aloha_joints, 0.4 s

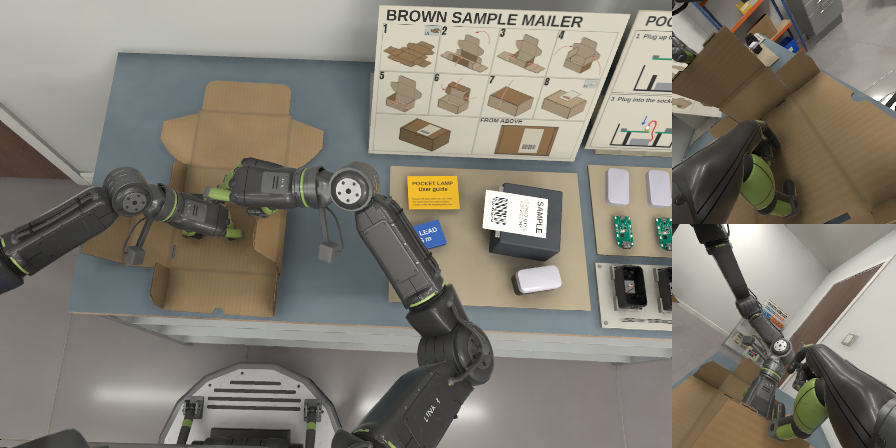R joints 42 38 -38 98 112 -61 -56, 457 -48 184, 3 59 -80, 5 80 59, 29, tips 16 16 107, 16 78 108, 6 43 74, -10 40 66, -21 39 60. L joints 57 27 -74 83 87 -59 -47, 458 16 -1, 0 0 -100, 4 100 0, 30, tips 16 -16 107, 16 -78 108, 6 -43 74, -10 -40 66, -22 -39 60. Torso joints 417. Base. Camera 163 -228 1014, 31 1 -95, 2 -100 0
[0.992, 0.464, -1.284, 1.457, 1.516, -1.032, -0.815, 0.31, 0.016, -0.016, 0.107, 0.016, -0.078, 0.108, 0.006, -0.043, 0.074, -0.010, -0.040, 0.066, -0.022, -0.039, 0.060, 0.737, 0.655, -0.664, 1.708, 1.949, -1.059, -0.976, 0.30, 0.016, 0.016, 0.107, 0.016, 0.078, 0.108, 0.006, 0.043, 0.074, -0.010, 0.040, 0.066, -0.021, 0.039, 0.060, 0.417, 0.000, 0.000, 0.000]

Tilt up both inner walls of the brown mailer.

[0.986, 0.461, -1.285, 1.444, 1.521, -1.029, -0.830, 0.32, 0.014, -0.015, 0.107, 0.015, -0.079, 0.108, 0.006, -0.043, 0.074, -0.010, -0.040, 0.066, -0.021, -0.039, 0.060, 0.777, 0.661, -0.654, 1.726, 1.952, -1.071, -0.922, 0.31, 0.016, 0.016, 0.107, 0.016, 0.078, 0.108, 0.006, 0.043, 0.074, -0.010, 0.040, 0.066, -0.021, 0.039, 0.060, 0.417, 0.000, 0.000, 0.000]
